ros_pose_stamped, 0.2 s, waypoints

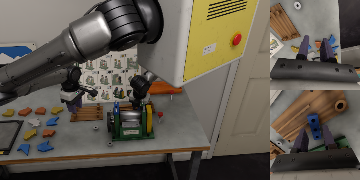R 341 -56 51, 19 -12 -97, -83 -56 -9, 38. L 371 273 190, 0 0 -100, -48 88 0, 30. Base. Camera -422 521 830, 66 -48 -57, -59 -81 -1
right_pose: {position: {x: 0.3413, y: -0.0556, z: 0.0511}, orientation: {x: 0.875, y: -0.471, z: 0.115, w: 0.008}}
right_gripper: {position: 0.0378}
left_pose: {position: {x: 0.3714, y: 0.2727, z: 0.1896}, orientation: {x: -0.246, y: 0.969, z: -0.002, w: 0.001}}
left_gripper: {position: 0.0296}
base: {forward: 0.0000, left: 0.0000, turn_left: 0.000}

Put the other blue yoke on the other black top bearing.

right_pose: {position: {x: 0.3434, y: -0.0548, z: 0.0311}, orientation: {x: 0.875, y: -0.471, z: 0.115, w: 0.008}}
left_pose: {position: {x: 0.3716, y: 0.2726, z: 0.1895}, orientation: {x: -0.246, y: 0.969, z: -0.002, w: 0.001}}
base: {forward: 0.0000, left: -0.0002, turn_left: 0.000}
